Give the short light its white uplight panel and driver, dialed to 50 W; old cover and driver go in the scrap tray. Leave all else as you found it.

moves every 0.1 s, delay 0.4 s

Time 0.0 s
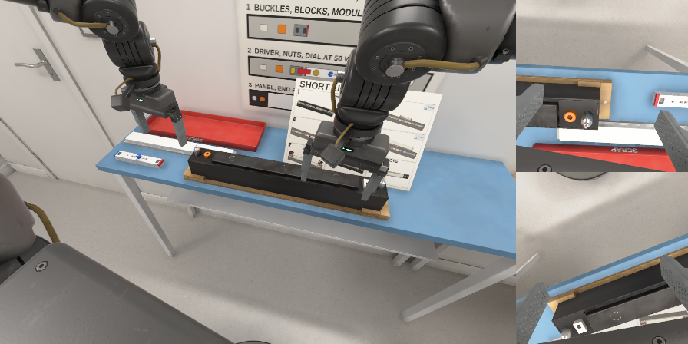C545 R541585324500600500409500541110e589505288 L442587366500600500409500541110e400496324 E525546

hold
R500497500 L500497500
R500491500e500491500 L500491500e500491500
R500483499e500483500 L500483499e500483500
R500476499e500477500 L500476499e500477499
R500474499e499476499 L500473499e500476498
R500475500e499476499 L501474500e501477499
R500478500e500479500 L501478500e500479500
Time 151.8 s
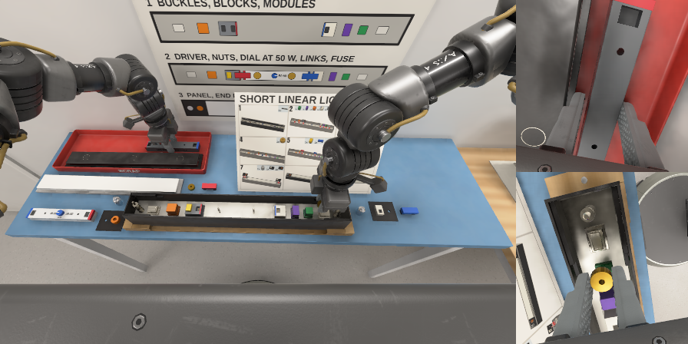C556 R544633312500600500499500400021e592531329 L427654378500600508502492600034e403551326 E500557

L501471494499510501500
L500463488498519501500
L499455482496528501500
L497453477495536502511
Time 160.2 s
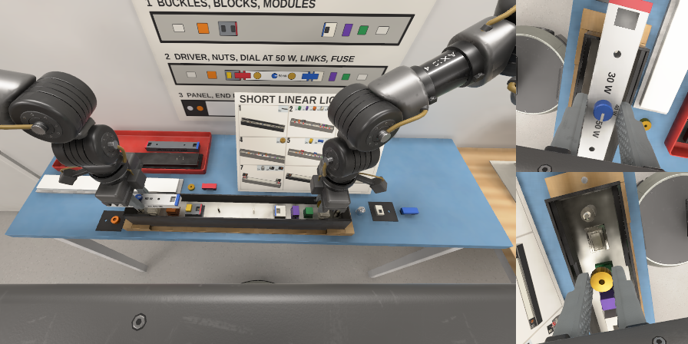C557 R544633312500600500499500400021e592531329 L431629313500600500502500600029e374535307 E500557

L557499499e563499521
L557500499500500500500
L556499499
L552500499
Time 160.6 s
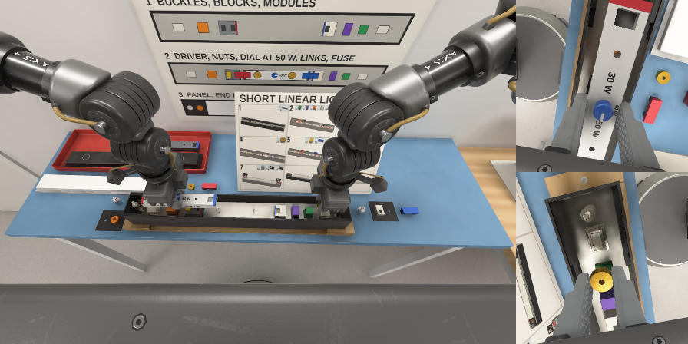C557 R544633312500600500499500400021e592531329 L455629313500600500502500600029e399534323 E500557

L541508499
L527516500
L513517500
L503514500
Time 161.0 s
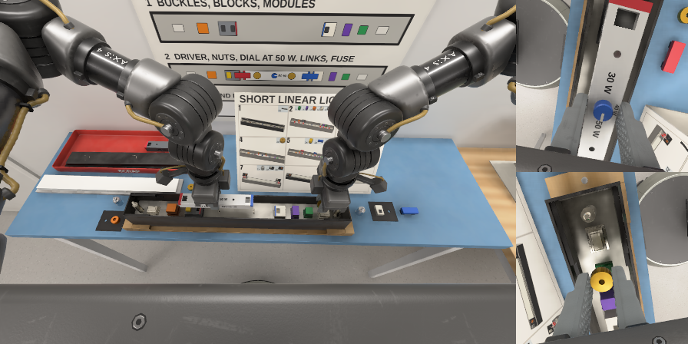C557 R543633312500600500499500400021e592531329 L479629313499600500502500600029e424534331 E500557

L499507500
hold
hold
hold
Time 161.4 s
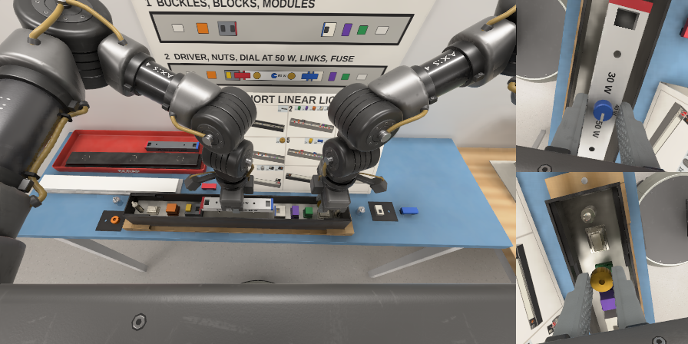C557 R543633312500600500499500400021e592531329 L489635313500600500502500600029e438540332 E500557

L500501500
L499503500
L499503499
L499503499
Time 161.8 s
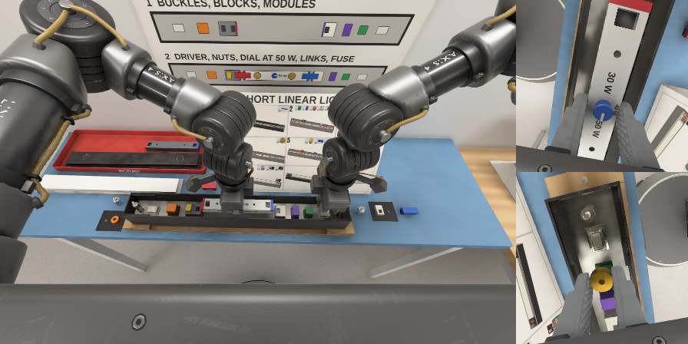C556 R544633312500600500499500400021e592531329 L489637313500600500502500600029e438541332 E500557

L500504499
L500504500
hold
hold
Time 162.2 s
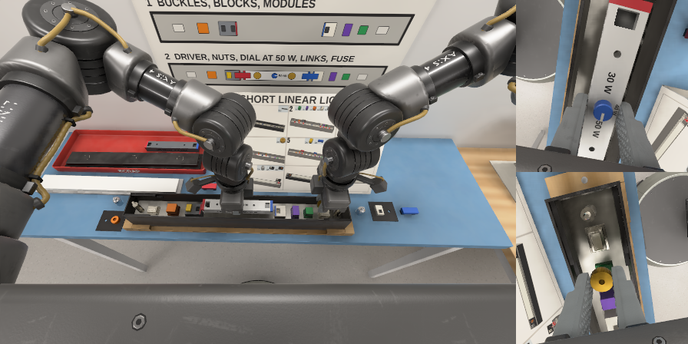C557 R544633312500600500499500400021e592531329 L489638313500600500502500600029e438542332 E500557

hold
L500504499
L500509499
L500511500e501507501
L500511500e503506500
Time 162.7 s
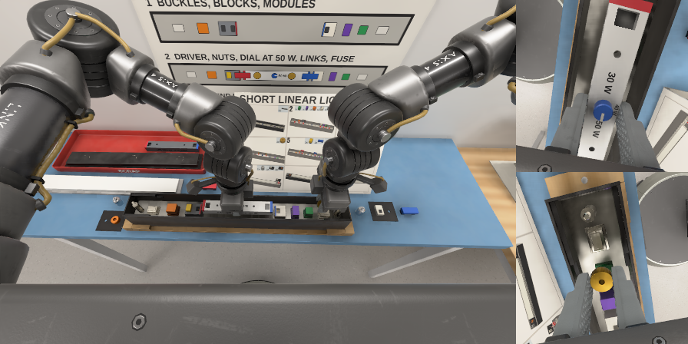C557 R544633312500600500499500400021e592531329 L489639313500600500502500600029e438544332 E500557

L500509500
L500507500500500500515
L500503500500500500503
hold
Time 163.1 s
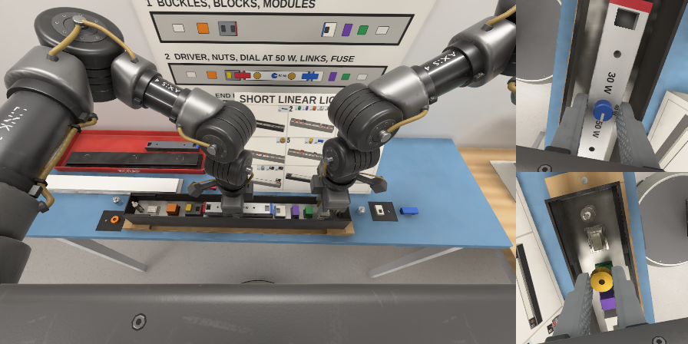C557 R544633312500600500499500400021e592531329 L489643313500600500502500600029e438546332 E500557

hold
hold
hold
hold
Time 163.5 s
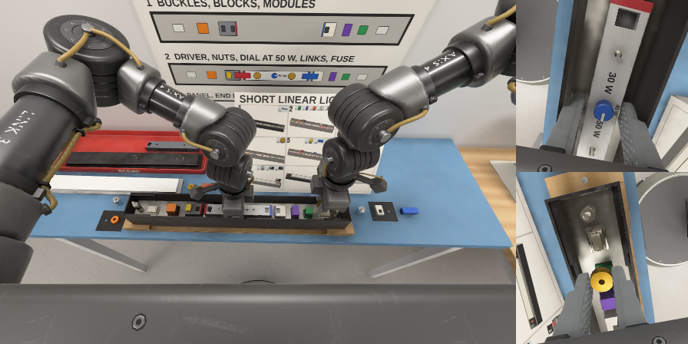C556 R544633312500600500499500400021e592531329 L489646313500600500502500600034e439548332 E500557

hold
hold
R496501500 L500492500
R491502500 L500483500
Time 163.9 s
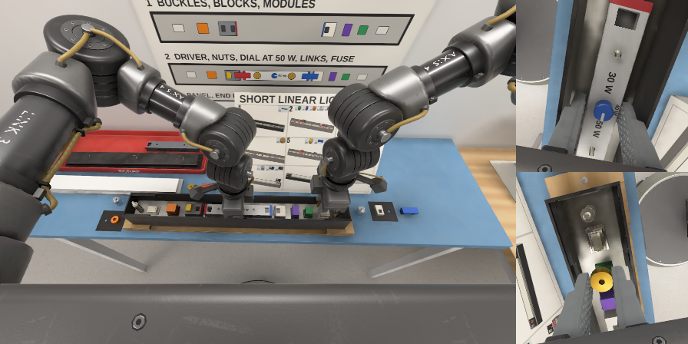C556 R544633312500600500499500400021e592531329 L489646313500600500502500600032e439548332 E500557

R484502500 L500471500
R478501500 L498463500
R472500500 L490460506
R467500500 L479464512
R464499501e464499504 L468478520
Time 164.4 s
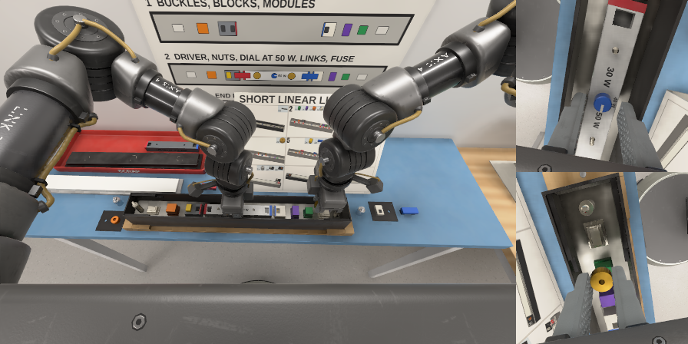C557 R540633312500600500499500400021e588532330 L488639313500600500502500600032e438543332 E500557

R462499501e464498503 L459491526
R462500502e464499501 L455500528
R462500501 L455501528
R462499501501500501500 L455501528e456498487
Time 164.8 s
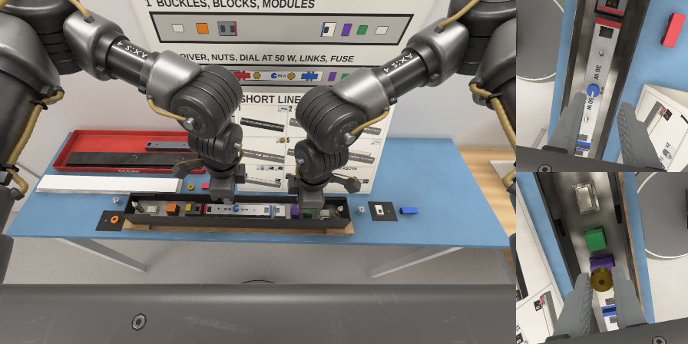C556 R529634312500600500499500400021e578533332 L483625317500600500502500600032e431533331 E500557

R464500500 L457503528e462499487
R467502500 L462515525e470509490
R473504500 L469528519e479520494
R483509501 L480537512e488526498
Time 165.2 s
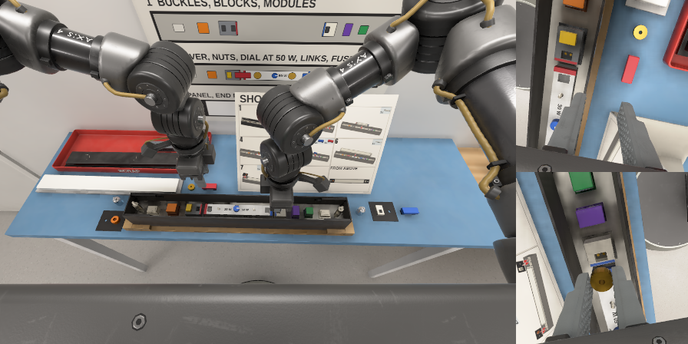C557 R513633312500600500499500400021e563532332 L465625328500600500502500600032e412531327 E500557

R494513501 L492537506e497527501
R500512500 L500530501e503520503
R501507500 L502518500e502513502
R500504499 L501508499e501505501
